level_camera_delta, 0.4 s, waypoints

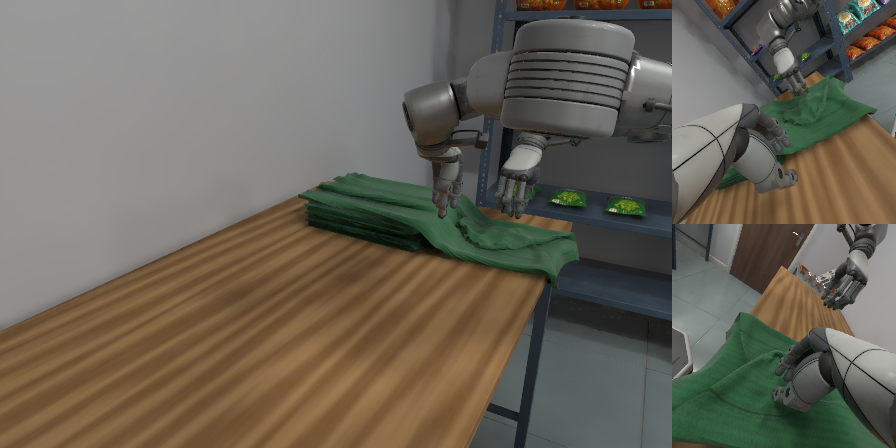R 422 400 1128, -3 100 -2, -67 -4 -74, 16, tips 16 34 134, 25 67 136, 6 67 135, -11 67 131. L 211 322 933, 3 100 6, -40 7 -91, 35, tips 14 -25 134, 25 -76 136, 7 -76 136, -11 -77 131. Base. Camera 475, 0 36 93, 100 0 0

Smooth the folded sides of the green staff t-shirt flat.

R499458541499509500506t499496500i500504500m500504500r500504500 L500500500500500500501t500500500i500500500m500500500r500500499
